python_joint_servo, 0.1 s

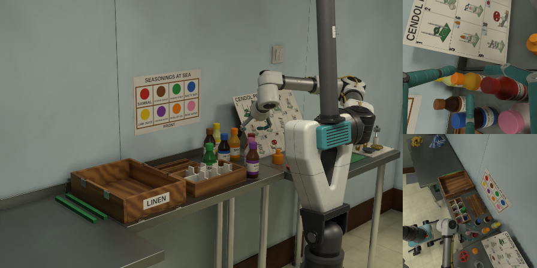R joints 108 56 -86 124 -134 102 89, 628 -293 1006, 71 -42 -57, -49 29 -82, 54, tips 0 -34 200, 29 17 199, -29 17 199. Torso joints 247. Base. Camera -880 1228 1555, 74 -61 -27, -64 -77 1
arm.servo_j([1.879, 0.982, -1.495, 2.172, -2.347, 1.785, 1.561])
arm.gripper.move(0.054)
arm.move_thumb(0.000, -0.034, 0.200)
arm.move_index(0.029, 0.017, 0.199)
arm.move_middle(-0.029, 0.017, 0.199)
torso.move(0.247)
base.move(0.000, 0.000, 0.000)

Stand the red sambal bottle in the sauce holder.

arm.servo_j([1.871, 0.984, -1.508, 2.182, -2.358, 1.780, 1.576])
arm.move_thumb(0.000, -0.033, 0.199)
